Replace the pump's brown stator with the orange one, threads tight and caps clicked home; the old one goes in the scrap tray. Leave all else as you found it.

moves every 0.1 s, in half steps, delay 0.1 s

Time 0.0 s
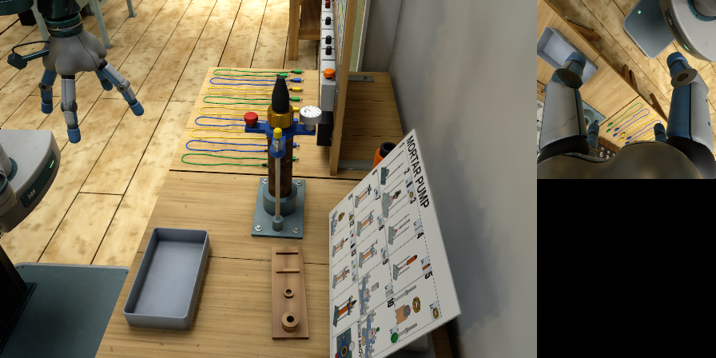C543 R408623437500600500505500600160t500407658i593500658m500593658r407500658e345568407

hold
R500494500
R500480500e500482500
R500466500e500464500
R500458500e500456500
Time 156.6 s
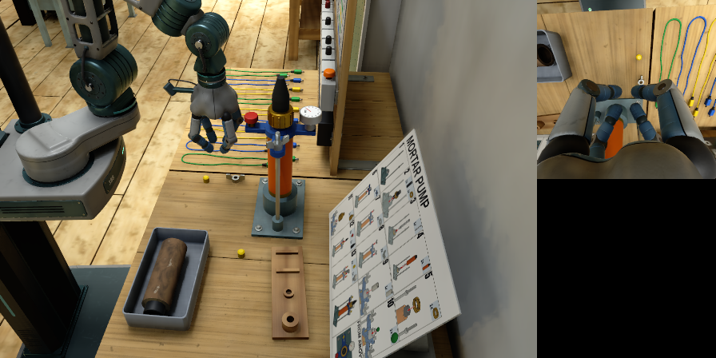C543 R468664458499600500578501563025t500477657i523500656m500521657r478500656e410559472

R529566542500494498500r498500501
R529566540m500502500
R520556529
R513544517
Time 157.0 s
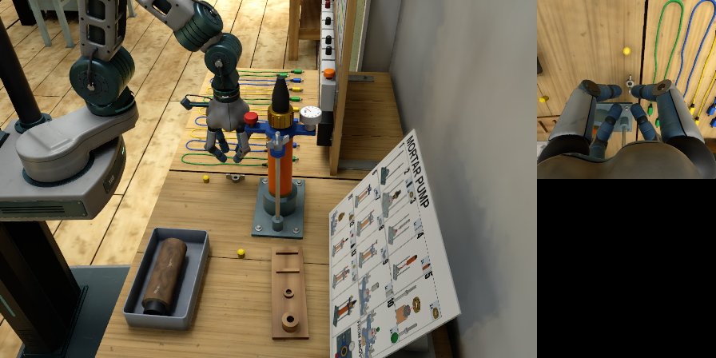C543 R474677466499600500576501565029t500476658i524500658m500524657r476500657e423561472

R506524506
hold
R500500500
hold
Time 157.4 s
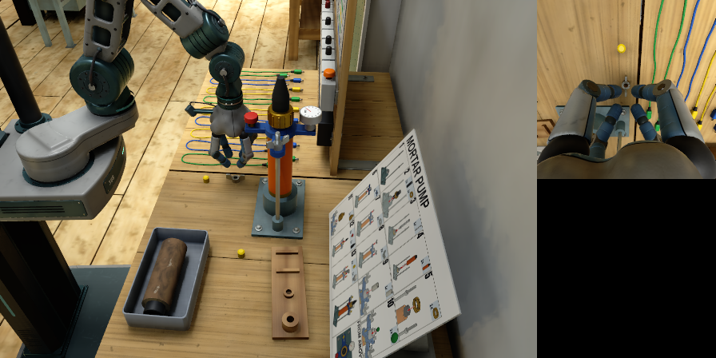C543 R474681467500600500576500565029t500476658i524500658m500524657r476500657e426562472

R500502498
R498514498e508508505
R498532498500498500500
R498554500
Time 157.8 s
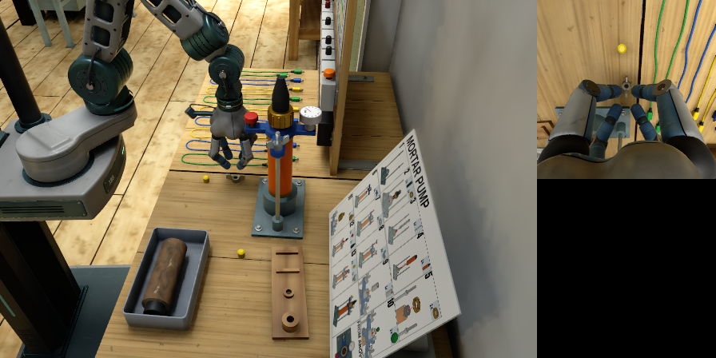C543 R474684467500600500576500565029t500476658i524500658m500524657r476500657e428564472

R500568498
R500560498
R500540500
R500518500
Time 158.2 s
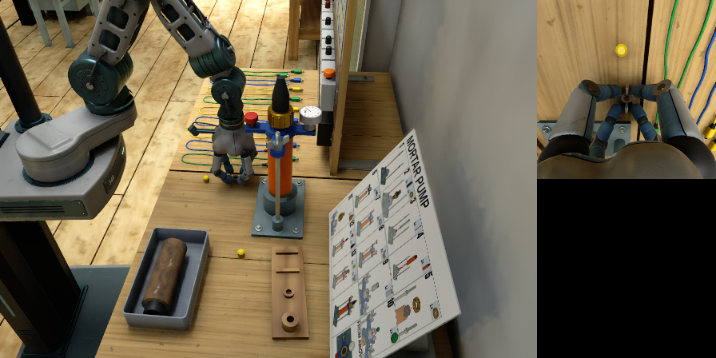C543 R474696467500600500576500565029t500476658i524500658m500524657r476500657e438569471

hold
R500504500t500505500i495500500m500496500r505500500
hold
Rt500506500i495500500m500495500r505500500
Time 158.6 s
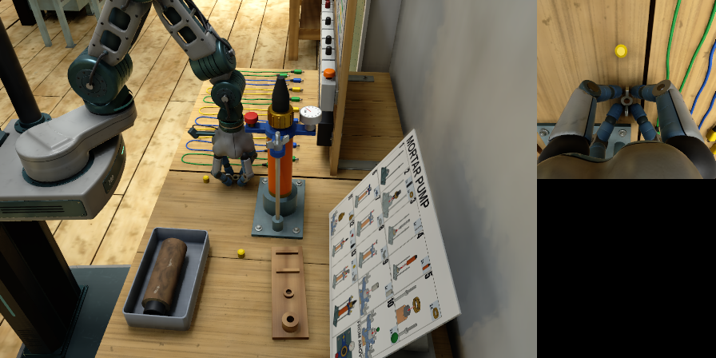C543 R474696467500600500576500565026t500478658i522500658m500523657r478500657e438569471

Rt500505500i495500500m500495500r505500500
Rt500505500i495500500m500495500r505500500
Rt500506500i495500500m500495500r505500500
Rt500504498i494500497m500494497r505500497
Rt500509494i486500492m500486492r513500492
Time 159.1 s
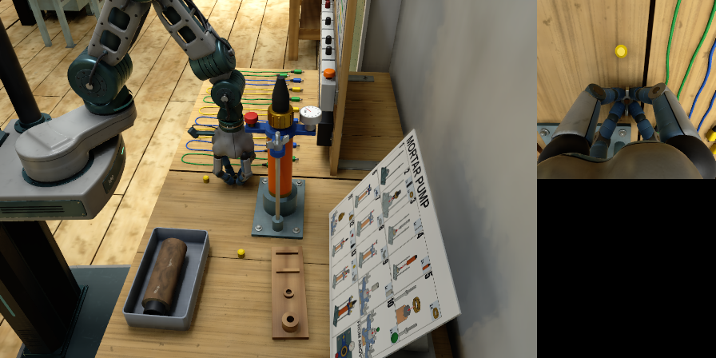C543 R474696467500600500576500565016t500483659i518500658m500518658r483500658e438569471

Rt500514491i479500487m500479487r520500487
Rr520500488
Rt500513493
Rr519500489
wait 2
R500484500
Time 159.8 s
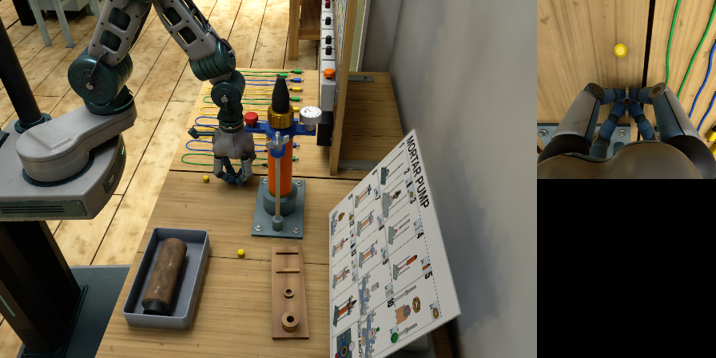C543 R474696467500600500576500565013t500484657i516500657m500517657r484500657e438569471

R500462500
R500430498500498500500
R500406498500494500500
R500390500500492500500
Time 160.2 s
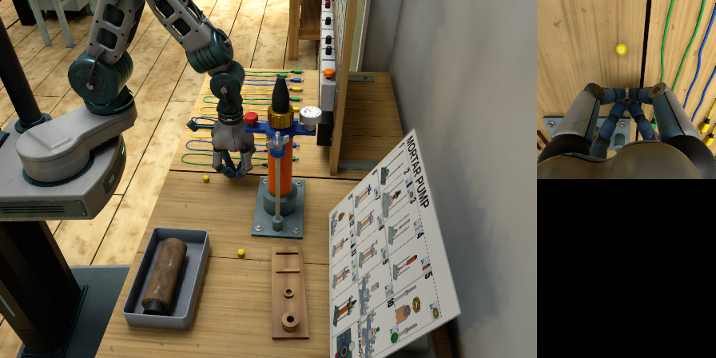C543 R474686467500600500575500566013t500484657i516500657m500517657r484500657e427563472

R502386500500490502500
R504384498500490502500
R508384499500490502500
R514386497500490502500
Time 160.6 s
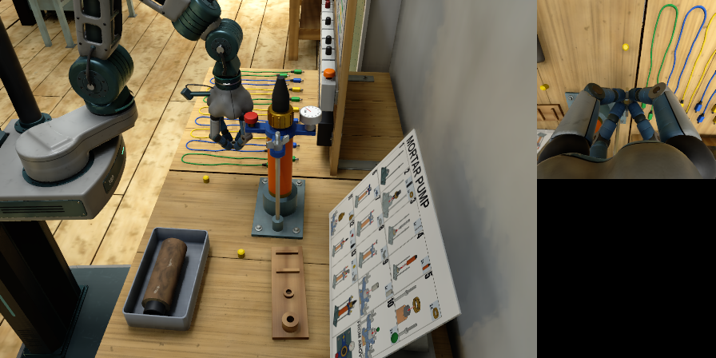C543 R475661467501600500570500571013t500484657i516500657m500517657r484500657e412559473

R520388495500490502500
R532390494502490500500e500500498
R545396491502490500500
R563406488500490502500
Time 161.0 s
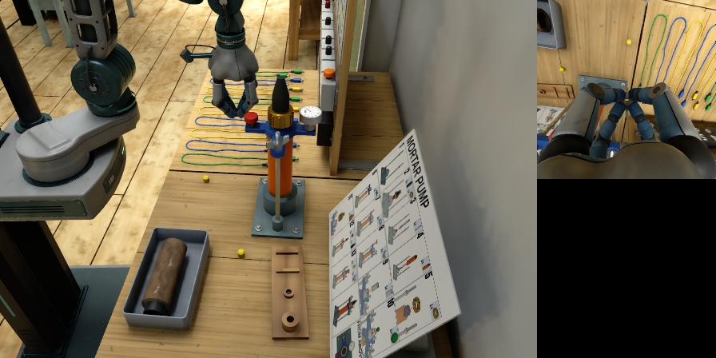C543 R479641466501600500566500576013t500484657i516500657m500517657r484500657e409558473

R579420483500490502500
R587444482
R585468482500494500500
R569494485
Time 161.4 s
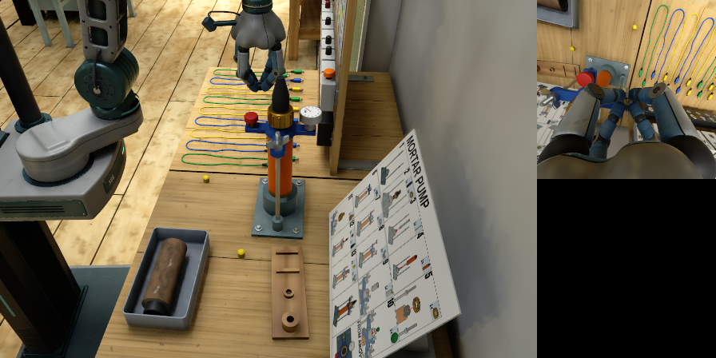C543 R494624463500600500561500579013t500484657i516500657m500517657r484500657e422560469

R547510489
R522508494
hold
hold
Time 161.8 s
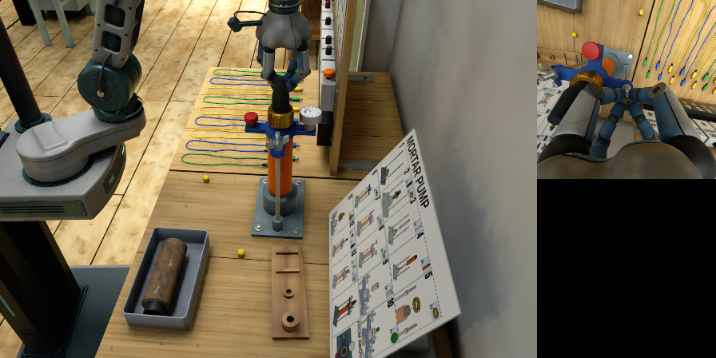C543 R504624461499600500559501580013t500484657i516500657m500517657r484500657e433563466

hold
R500510500
R498520500
R498524500
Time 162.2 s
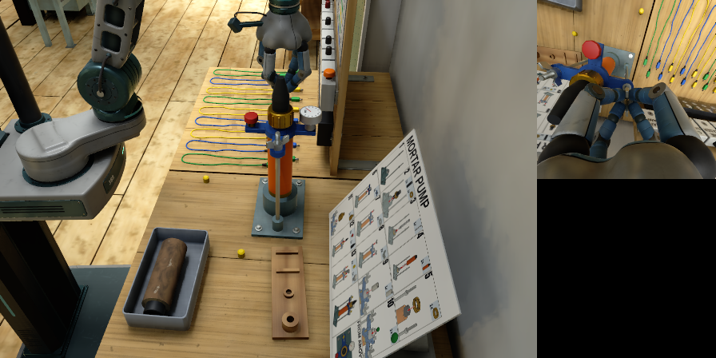C543 R504625460500600500559500580013t500484657i516500657m500517657r484500657e433563466

R500524500
R500526500
R500526500
R500522500
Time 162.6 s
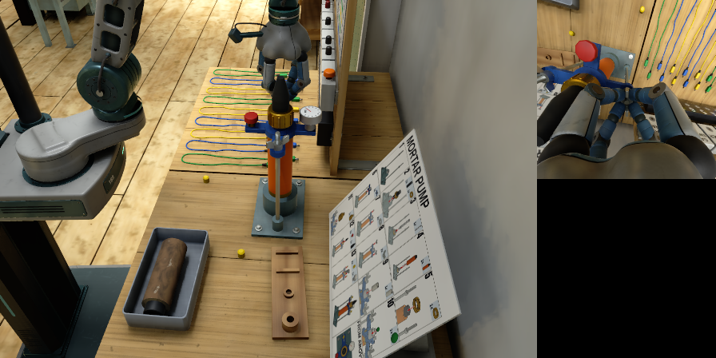C543 R504631460500600500559500580013t500484657i516500657m500517657r484500657e433563466

R500516500500502500500
R500510500500516500500
R500504500500532500500
R500504500500540500500
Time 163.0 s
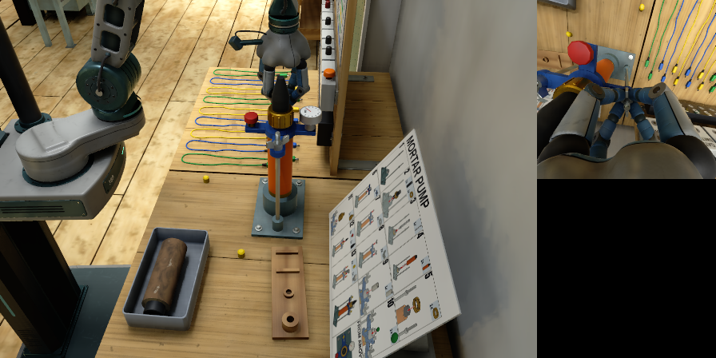C543 R504633460500600500566500576013t500484657i516500657m500517657r484500656e433563466

R500504500500540500500
R500504500500540500500
R500504500500538500500
R500504500500526500500
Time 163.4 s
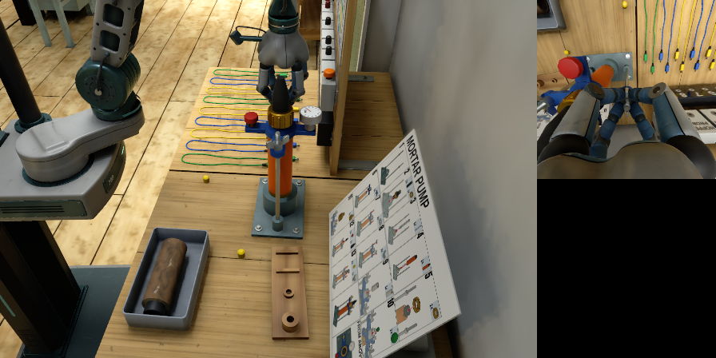C543 R504633460500600500583500557013t500484657i516500657m500517657r484500656e433563467

hold
Rt500512494
hold
R500500500
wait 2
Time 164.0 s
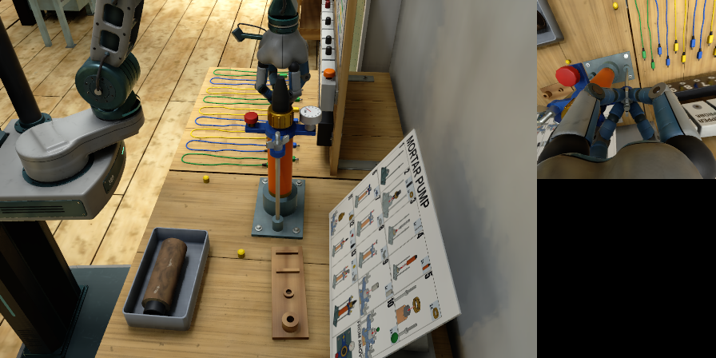C543 R504633460500600500588500547013t500484657i516500657m500517657r484500657e433563467

hold
Rt500510495i483500491m500483491r517500491
R500502500t500504498i493500497m500493497r507500497
R502504500t500499500i501500500m500501500r499500500
Rt500497500i503500500m500503500r497500500
Rt500496500i504500500m500505500r496500500
Rr496500500
Rt500498500m500502500r498500500
Rt500498500i502500500m500501500r498500500
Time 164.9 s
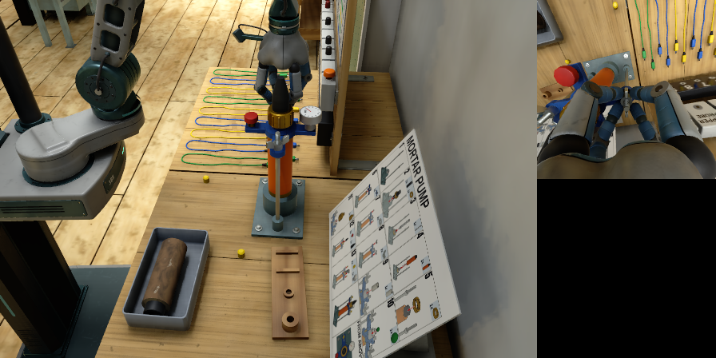C543 R505634461500600500588500547023t500480657i521500657m500521657r480500657e433563467

Rt500496500i504500500m500503500r496500500
R498500504t500492500i507500500m500507500r492500500
R495498510t500496500i504500500m500504500r496500500
R493498512t500490500i510500500m500510500r490500500
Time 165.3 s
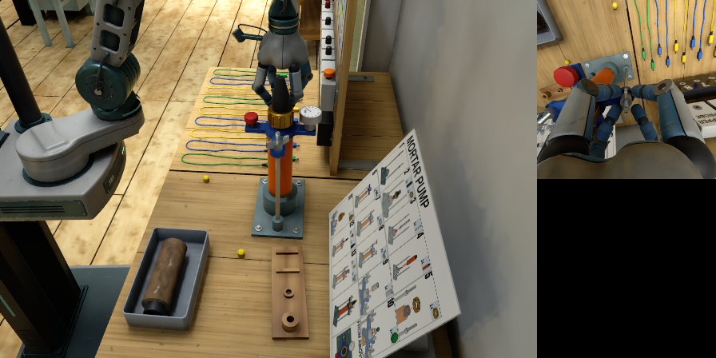C543 R504634461500600500588500547034t500473657i526500657m500526657r474500657e433563467

R493498512t500496500i505500500m500505500r495500500
R493498512t500488500i512500500m500512500r488500500
R493498512t500496500i505500500m500504500r495500500
R493498512t500488500i513500500m500513500r487500500
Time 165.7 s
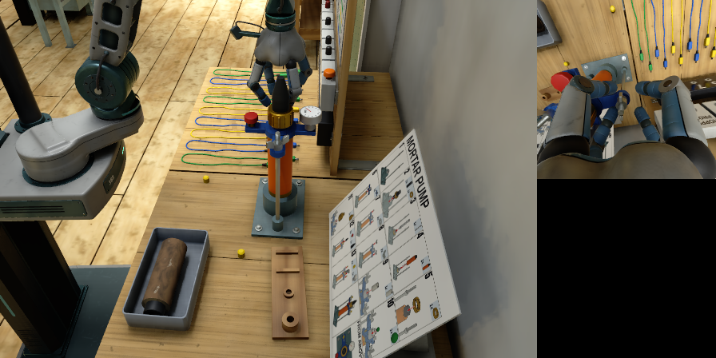C543 R503633464500600500588500547055t500463657i536500657m500537657r463500657e431563468

R493498512t500496500i505500500m500505500r495500500
R495498512t500487500i513500500m500514500r487500500
R495498512t500496500i504500500m500504500r496500500
R493498512t500487500i514500500m500514500r486500500
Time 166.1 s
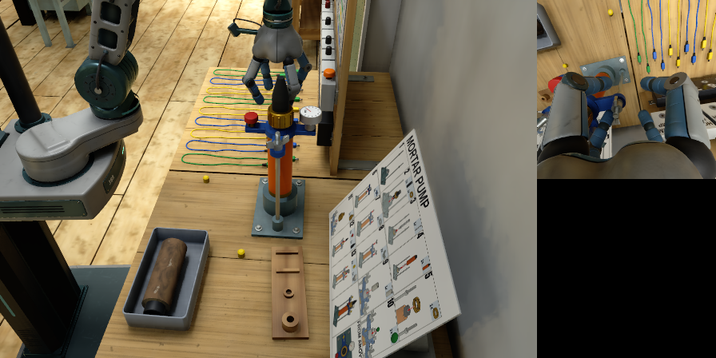C543 R502633466500600500588500547074t500453657i546500657m500546657r454500657e430562469

R493498512t500497500i504500500m500504500r496500500
R489498509t500487500i514500500m500514500r486500500
R483498507t500497500i504500500m500504500r496500500
R475498508t500486500i514500500m500514500r486500500
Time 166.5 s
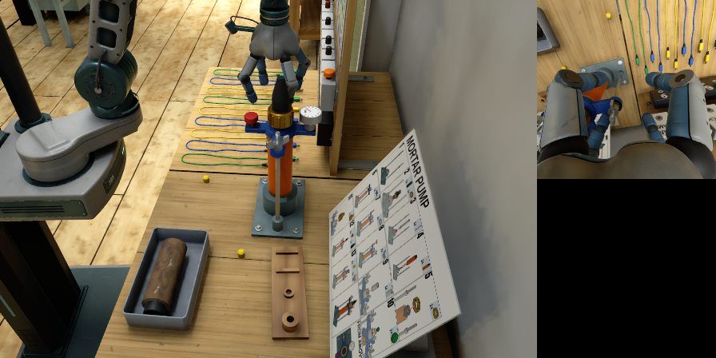C543 R499632469500600500588500547097t500442657i558500658m500558657r442500657e427562471

R469498512t500497500i504500500m500504500r496500500
R464498522t500487500i514500500m500514500r486500500
R462498533t500490500i511500500m500511500r489500500
R473498542t500491500
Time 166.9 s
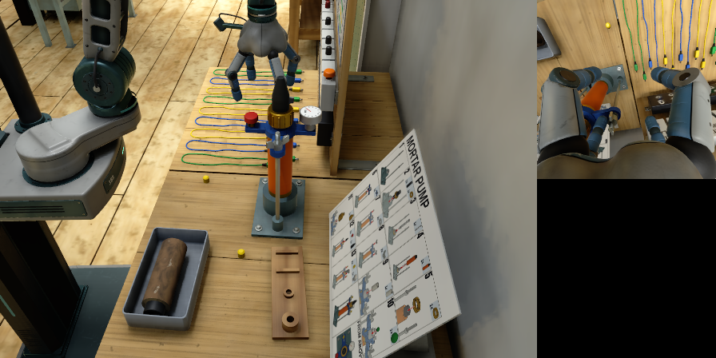C543 R492632473501600500588500547122t500429658i570500658m500570658r430500658e420560473

R489500545
R511500539
R526500536
R539500521r504500501
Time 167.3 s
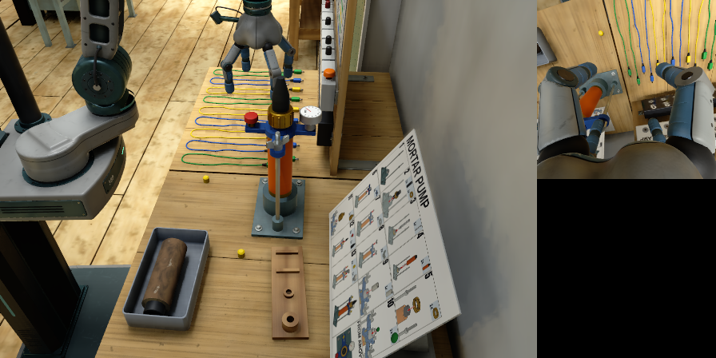C543 R492632481500600500589500546129t500426658i574500658m500574658r423500657e420560475

R546502503
R543502483r501500500
R532502468
R513500459r497500499
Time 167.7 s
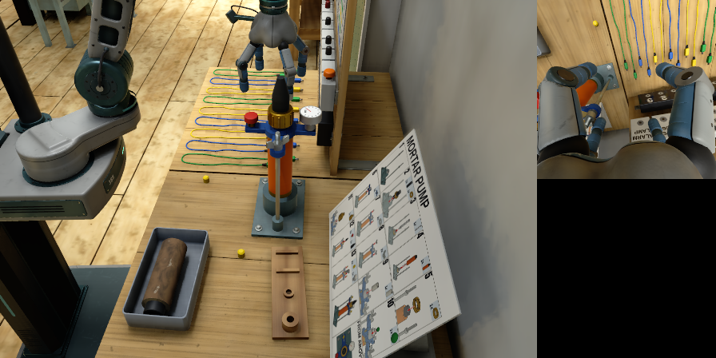C543 R500632481500600500589500547129t500426658i574500658m500574658r430500658e428562475

R497500454r495500499
R479500460r493500499
R464500471r492500499
R455500491r493500499
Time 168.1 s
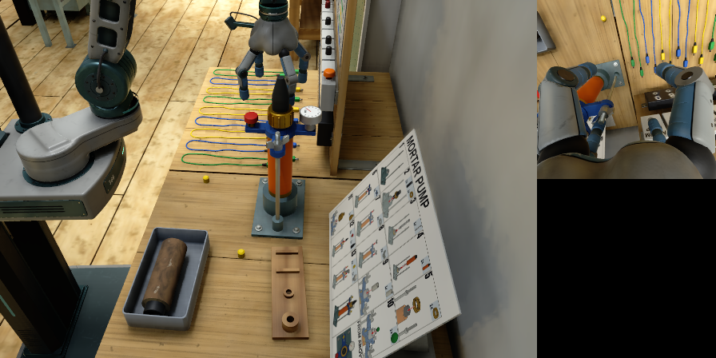C543 R497632472500600500588500548129t500426658i574500658m500574658r426500657e425561471

R455500509
R466500526
R479500539r502500501
R497500542r505500501
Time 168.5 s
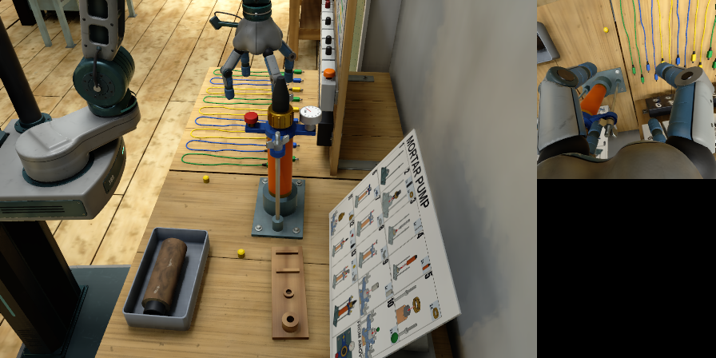C543 R491632476500600500588500547129t500426658i574500658m500574658r418500656e419560474

R515500541r508500502
R532500530r510500502
R549500523r512500502
R558504508r509500501
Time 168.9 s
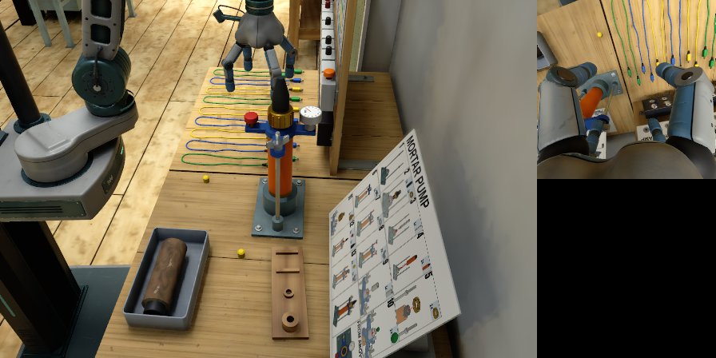C543 R495632482500600499590501545129t500426658i574500658m500574658r427500658e424561475

R544504479r502500500
R523498459r498500500e521506489
R509500455r495500500
R491500459r492500499
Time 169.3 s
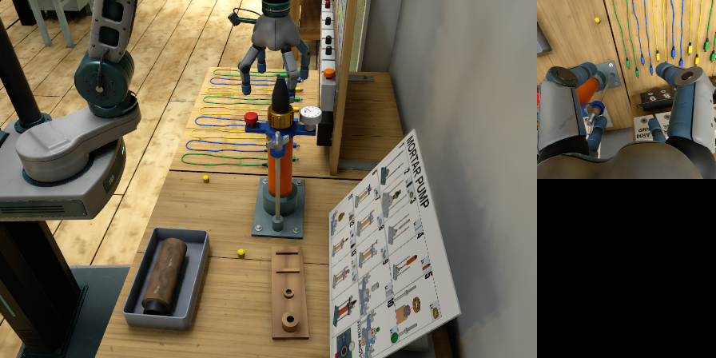C543 R501632477500600500588500547129t500426658i574500658m500574658r433500658e429563474

R473500462r491500499
R459500479r491500499
R454500499r493500499
R461500517r497500499
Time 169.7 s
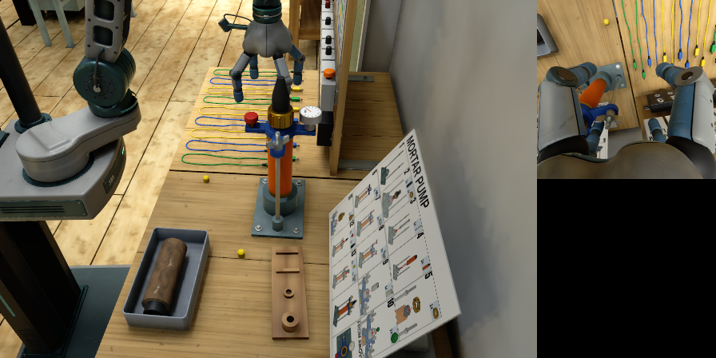C543 R495633472501600500588499547129t500426658i574500658m500574658r423500657e424561472

R470500532
R487500541r504500500
R505500544r506500501
R524500538r509500502
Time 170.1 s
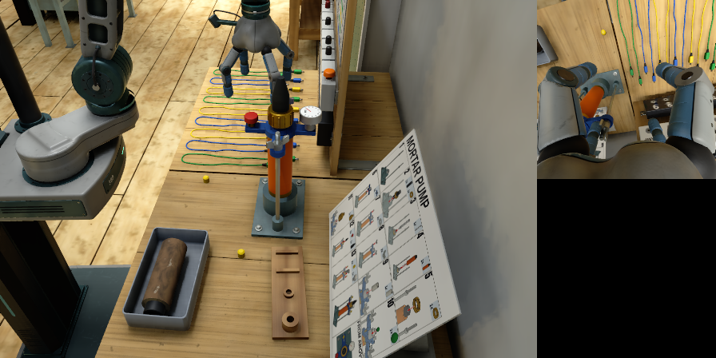C543 R491633478500600500589500547129t500426658i574500658m500574658r417500656e419560474

R538500529r511500502
R553502514r511500502
R549504491r505500501
R534500468
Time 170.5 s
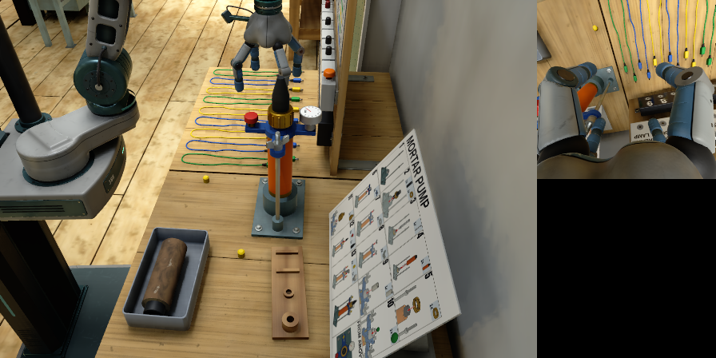C543 R499633482500600499589501546129t500426658i574500658m500574658r430500658e428562475

R519500457r497500500
R501502456r494500499
R483500459r492500499
R466500470r491500499
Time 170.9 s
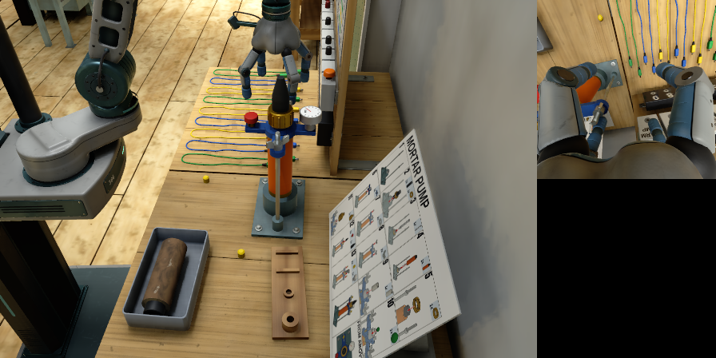C543 R500633474500600500588500548129t500426658i574500658m500574658r429500658e428562472

R455500485r493500499
R456500505r495500499
R462498524
R477500537r502500500
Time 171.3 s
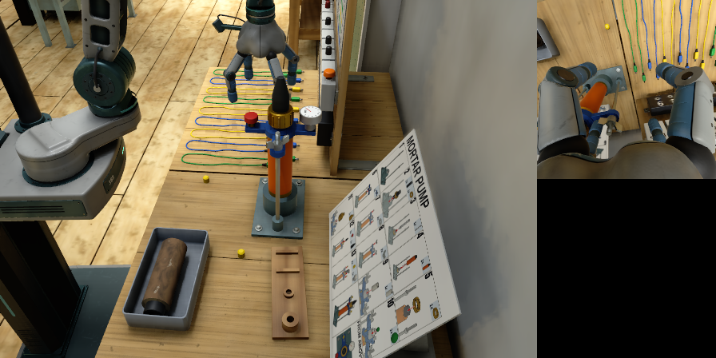C543 R491633474501600500588499547129t500426658i574500658m500574658r419500656e420560473

R495500544r504500501
R513500541r507500502
R530500534r509500502
R545500523r510500502
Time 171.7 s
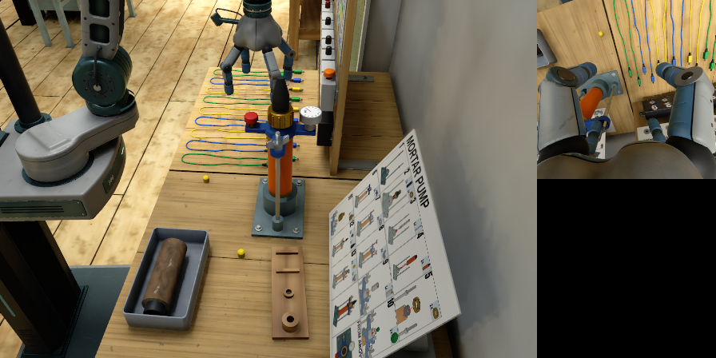C543 R491633480499600499590501544129t500426658i574500658m500574658r418500656e420560475

R557502510r509500501
R543502481r502500500
R529500462r498500500e525508490
R511500459r495500500
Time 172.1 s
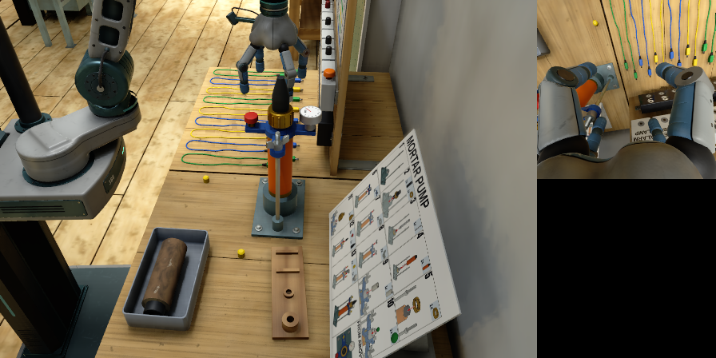C543 R500633480500600500589500546129t500426658i574500658m500574658r432500658e428562475

R493502457r493500499
R476500462r491500499
R462500473r491500499
R454500495r494500499
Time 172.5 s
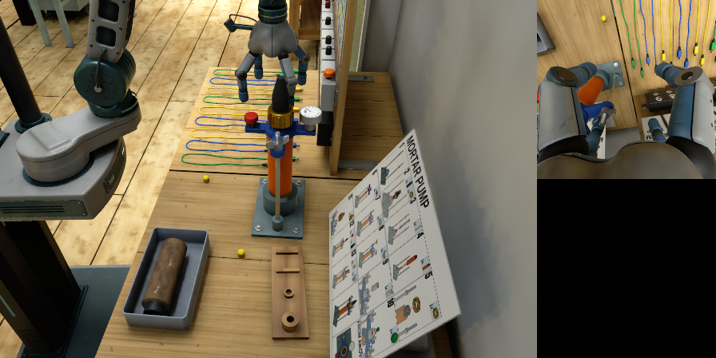C543 R498633472500600500588500547129t500426658i574500658m500574658r426500658e427562472

R457500513r497500499
R468500522
R480500527r503500500
R491500519r505500501
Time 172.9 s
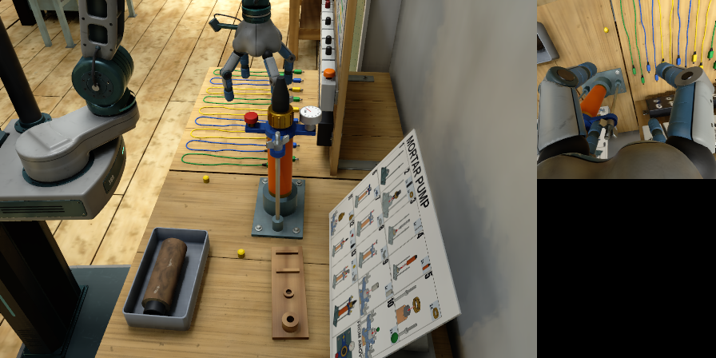C543 R491633475501600500588500547129t500426658i574500658m500574658r418500656e419560473

Rr508500502
Rr509500502
Rr511500502
Rr511500502
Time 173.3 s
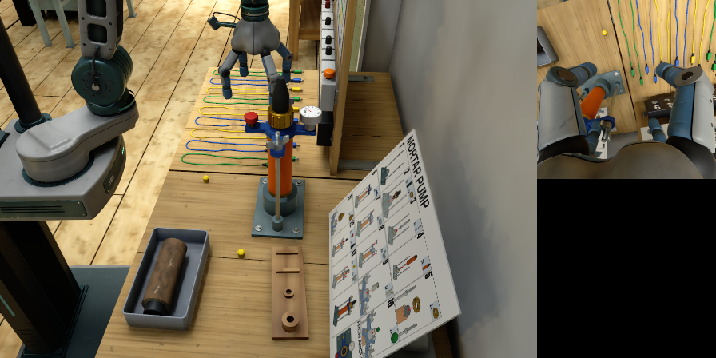C543 R490633476500600500589500546129t500426658i574500658m500574658r420500656e418560474

Rr512500502
Rr512500502
hold
Rr511500501
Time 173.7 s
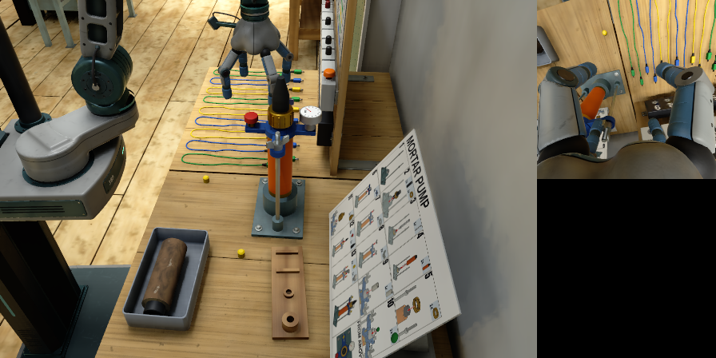C543 R490633476500600500589500546129t500426658i574500658m500574658r424500657e418560474

hold
R502498506r510500501
R503498510r510500501
R505498514
